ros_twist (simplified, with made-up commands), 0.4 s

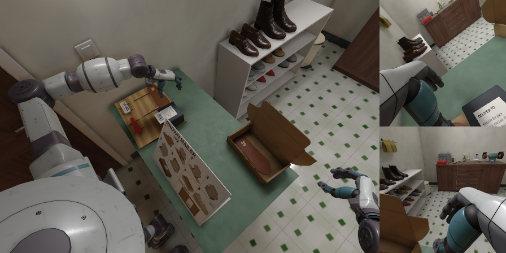R 778 -251 1029, 12 56 -82, 99 -9 8, 50, tips 21 23 153, 30 93 154, 6 93 154. L 602 565 954, 0 -1 -100, -99 12 0, 91, tips 21 -2 154, 30 -113 155, 5 -114 154. Base. Camera 306 -97 1735, 26 44 -86, 79 -61 -7

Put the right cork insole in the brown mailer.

right_twist: {linear: {x: 0.000, y: 0.000, z: 0.000}, angular: {x: 0.00, y: 0.00, z: 0.00}}
right_gripper: {position: 0.049}
right_thumb: {thumb_x: 0.000, thumb_y: 0.000, thumb_z: 0.000}
right_index: {index_x: 0.000, index_y: 0.000, index_z: 0.000}
right_middle: {middle_x: 0.000, middle_y: 0.000, middle_z: 0.000}
left_twist: {linear: {x: -0.081, y: 0.220, z: -0.031}, angular: {x: 0.00, y: 0.00, z: 0.17}}
left_gripper: {position: 0.091}
left_thumb: {thumb_x: 0.000, thumb_y: 0.000, thumb_z: 0.000}
left_index: {index_x: 0.000, index_y: 0.000, index_z: 0.000}
left_middle: {middle_x: 0.000, middle_y: 0.000, middle_z: 0.000}
cmd_vel: {linear: {x: 0.000, y: 0.000}, angular: {z: 0.000}}
